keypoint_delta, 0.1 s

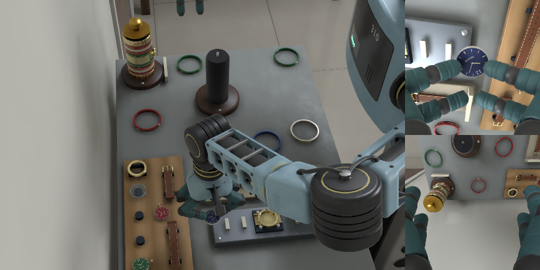R -41 694 959, 0 100 0, 10 0 -99, 112, tips 19 -66 131, 19 66 131, -19 66 131, -19 -66 131. L -1 986 617, 0 100 -5, -98 -1 -22, 20, tips 19 18 109, 19 -18 109, -19 -12 106, -19 11 105. Base. Camera 1057, -1 77 64, 100 2 0

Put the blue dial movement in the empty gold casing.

R500500500501500500501500500 L548504507530500496492498508t500496498i500508495m500500500r500501500 B500500500
